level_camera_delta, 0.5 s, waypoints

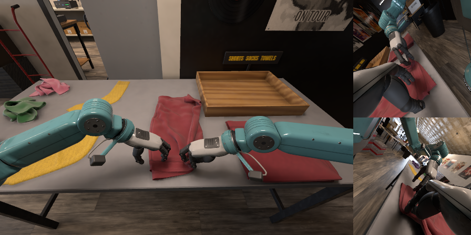R 52 417 225, -24 97 4, -96 -25 16, 0, tips 4 49 120, 20 39 121, 4 65 124. L -80 411 240, -1 100 0, -98 -1 -21, 55, tips 15 -12 125, 21 -82 125, 4 -83 125. Base. Head 0 43. Camera 1278, 0 68 73, 100 0 0

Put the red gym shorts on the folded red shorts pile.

R501503500502505515501t514520490i498488493m500493497 L507519499500500500503t500502500i500499500m500500500 B500499500
